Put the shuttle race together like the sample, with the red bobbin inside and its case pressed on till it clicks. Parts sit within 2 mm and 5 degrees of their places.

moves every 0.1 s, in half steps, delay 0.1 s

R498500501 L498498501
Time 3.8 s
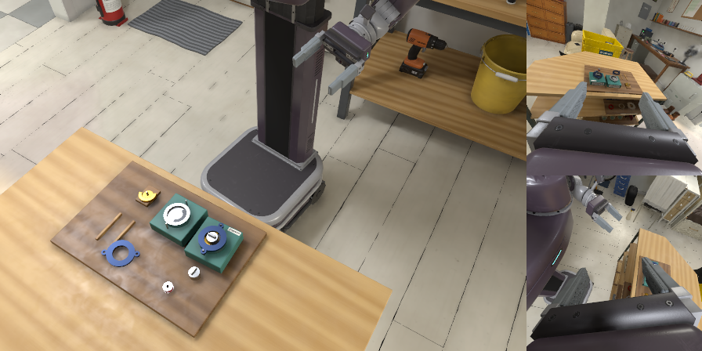C552 R464617470564566460481464409094e441524532 L524658436427524436432488573094e589580463

B502503501
B506510504
B511520509
R502500493 B517530514
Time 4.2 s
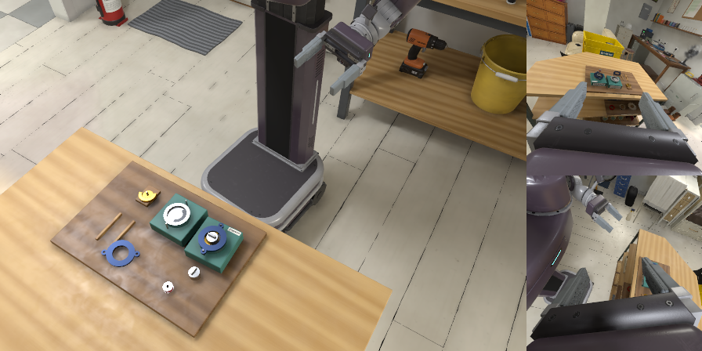C552 R466617466564566461482463409094e443524527 L526657433428524435431489572094e592580459

B522540517
B525547520
B528552523
B530555525
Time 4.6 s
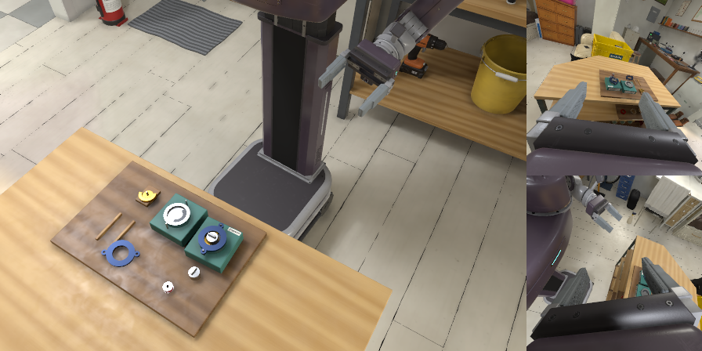C552 R480617443566566465488464408094e452524503 L542658413432524431427488567094e605580445

B531558525
B531557525
B530555524
B528551522
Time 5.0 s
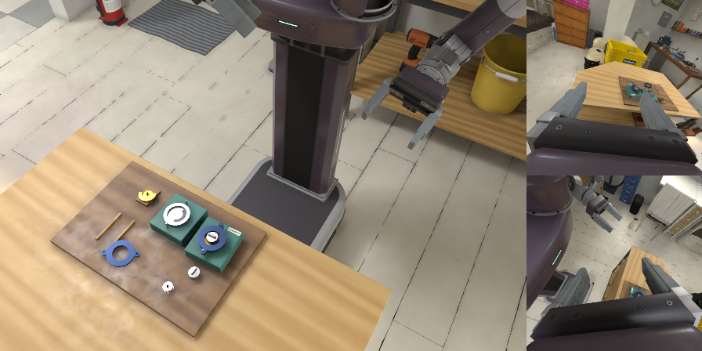C552 R498617416569566470495464407094e466524474 L562658391437524426422488562094e622580428

B524545520
B520537517
B516529513
B511519508
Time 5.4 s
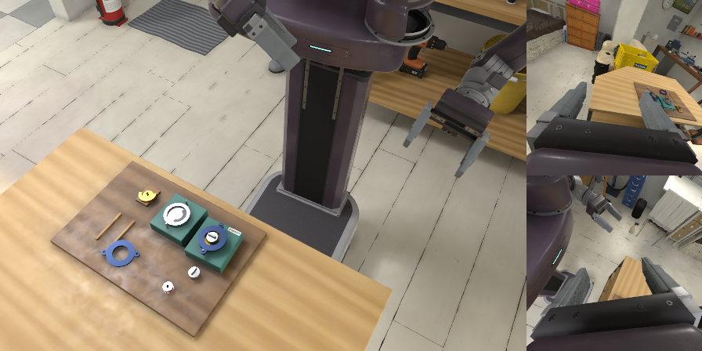C552 R512617398570566474500464407094e476524456 L577658377441524423419488558094e635580417

B505509504
hold
hold
hold
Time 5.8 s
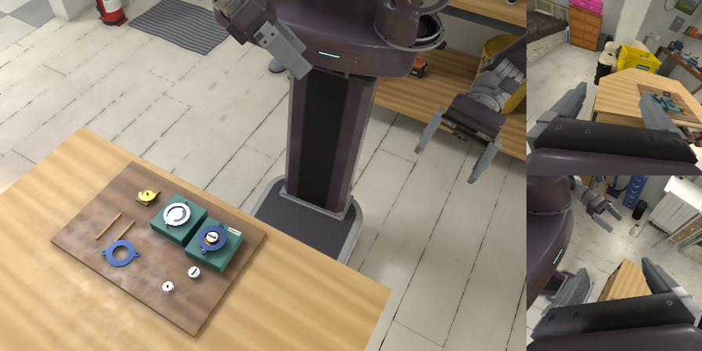C552 R513617397571566474500464407094e478524453 L578657376442524422419488557094e637580415

hold
hold
hold
hold
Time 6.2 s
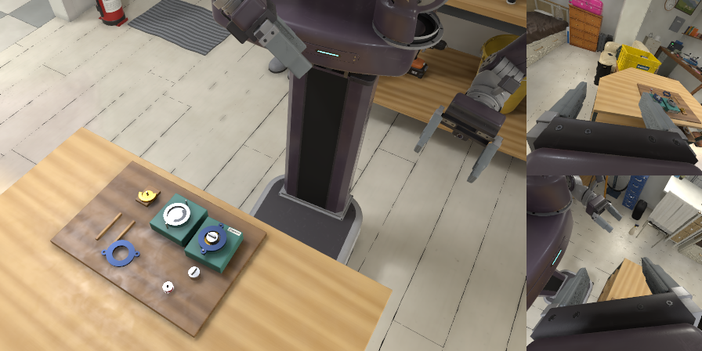C552 R514617396570566474500464407094e478524453 L579658375442524422419488557094e637580415

hold
hold
hold
R500504500 L500504500
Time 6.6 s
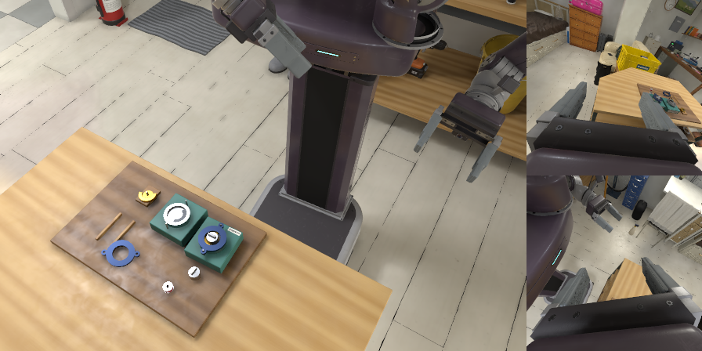C552 R513617397570566474500464407094e478524453 L579658376442524422419488557094e637580415

R498516500e500516500 L498516500e500516500
R498530500e500532502 L498528500e500530500
R496540501e500542500 L498540500e500542500
R496550503e499544492 L498550500e502552500
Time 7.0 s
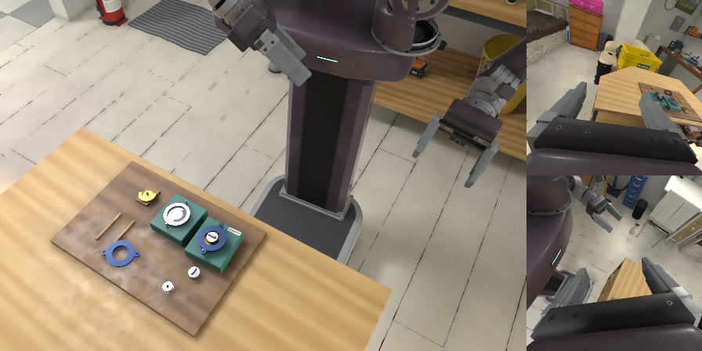C552 R514623396570566474500464407094e478530452 L579664375442524422419488557094e637587415

R498550502e499544492 L496550501e502552500
R500544500e500542498 L498542500e500544500
R498540500e500542502 L498538502e500538500
R496542503e500542500 L498540502e500542500
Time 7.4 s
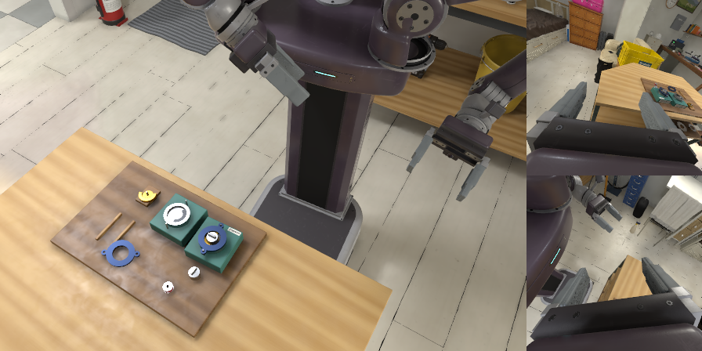C552 R514634396570566474500464407094e478539451 L579674375442524422419488557094e637597415

R498540502e500542500 L498542500e500542500
R498538500e500542502 L498540500e500540500
R498540500e500542502 L498538500e500540500
R498540500e500542502 L498538500e500540500
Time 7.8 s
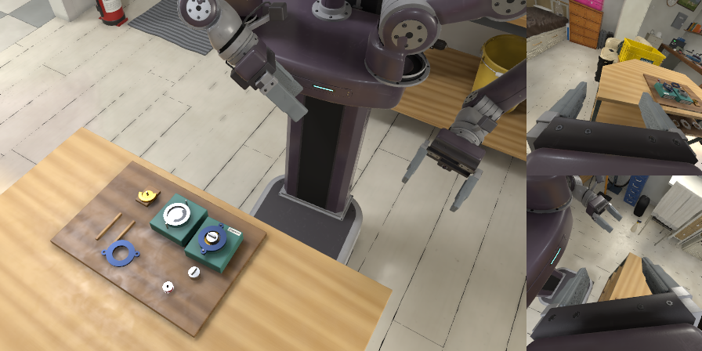C552 R514643396570566474500464407094e478549451 L579683375442524422419488557094e637606415

R498540500e500542500 L498540500e500542500
R498540500e500542500 L498540502e500540500
R498534502e501540508 L498532502e498532502
R498520502e502528512 L500518500e496518501
